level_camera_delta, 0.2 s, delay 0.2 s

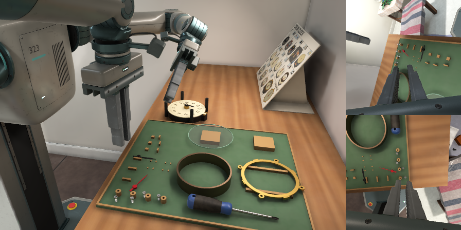R -109 317 484, -1 100 -1, -42 -1 -91, 12. L -11 339 733, -31 57 -76, -28 71 65, 20. Base. Camera 508, 0 48 88, 100 0 0

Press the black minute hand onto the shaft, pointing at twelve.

R521571616501480500500 L558474491456483528500 B500500500
